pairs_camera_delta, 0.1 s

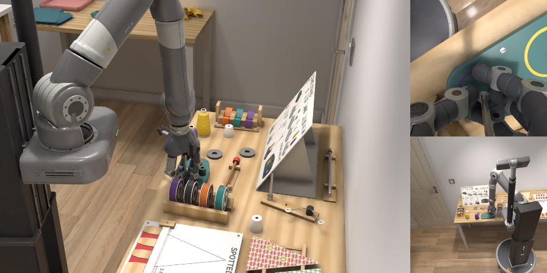R -72 129 1693, 3 84 54, 72 -39 57, 11, tips 0 -11 174, 30 1 175, 0 23 178, -30 1 175. Base. Camera 1010, 1 -86 -51

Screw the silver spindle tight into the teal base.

position x=+2 y=+0 z=+1 rotation rx=+0.2 ry=+6.9 rz=+4.1 grip=-11 thumb thumb_x=+0 thumb_y=+23 thumb_z=-12 index index_x=+0 index_y=-7 index_z=-4 middle middle_x=+0 middle_y=-15 middle_z=-5 ring ring_x=+0 ring_y=-8 ring_z=-4 | base forward=+0 left=+0 turn_left=+0.0
